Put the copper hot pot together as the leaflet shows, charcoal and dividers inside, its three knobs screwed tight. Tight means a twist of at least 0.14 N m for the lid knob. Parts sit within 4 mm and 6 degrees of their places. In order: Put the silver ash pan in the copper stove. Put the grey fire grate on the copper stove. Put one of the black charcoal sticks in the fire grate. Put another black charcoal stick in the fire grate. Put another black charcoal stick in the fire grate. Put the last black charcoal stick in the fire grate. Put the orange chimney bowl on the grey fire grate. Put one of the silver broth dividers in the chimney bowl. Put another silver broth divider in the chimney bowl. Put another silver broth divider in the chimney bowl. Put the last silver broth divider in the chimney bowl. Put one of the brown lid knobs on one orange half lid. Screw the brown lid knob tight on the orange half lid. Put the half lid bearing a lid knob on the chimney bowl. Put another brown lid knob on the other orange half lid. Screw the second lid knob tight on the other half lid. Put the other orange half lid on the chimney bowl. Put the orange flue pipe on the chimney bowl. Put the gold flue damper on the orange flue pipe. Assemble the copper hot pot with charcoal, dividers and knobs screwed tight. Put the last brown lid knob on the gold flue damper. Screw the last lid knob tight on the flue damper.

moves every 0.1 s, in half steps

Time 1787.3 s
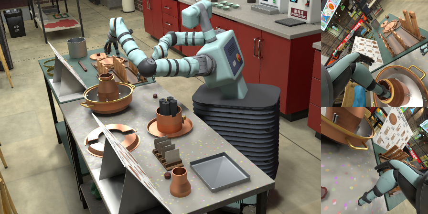C526 R464714783500600500406500533081t513489603i518589604m504590605e507672848 L424660748501600501564500423081t513511603i518411604m503410606e474656680

B499501500
B493508500
B483518501
B477525501
B477525501
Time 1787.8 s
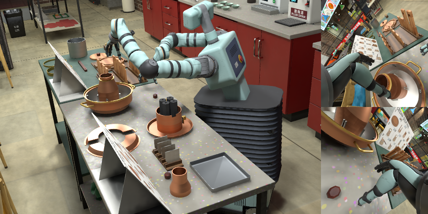C526 R467714775500600500405500532081t513489603i518589604m504590605e510672839 L428660740500600500564500423081t513511603i518411604m503410606e477656670

B483517501
hold
hold
hold
hold
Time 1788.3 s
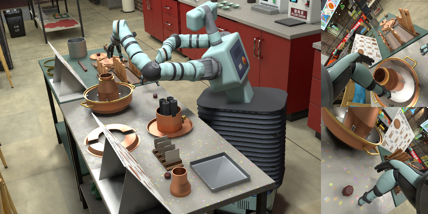C526 R469714770500600499405500533081t513489603i518589604m504590605e512672834 L430661735501600500564499423081t513511603i518411604m503410606e479656666

hold
hold
hold
hold
hold
